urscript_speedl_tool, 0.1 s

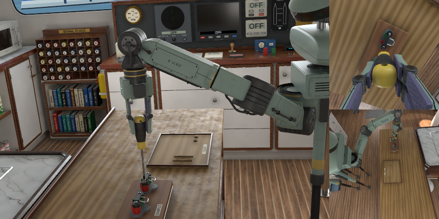R -102 439 1186, 0 100 0, 96 1 27, 31. Base. Camera 685, -2 31 95, 100 7 0

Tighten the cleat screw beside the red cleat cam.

speedl(in_tool([-0.007, -0.001, 0.000, -0.01, -0.02, 2.17]), a=5)
rq_move(255)
set_base([0.000, 0.000, 0.00])
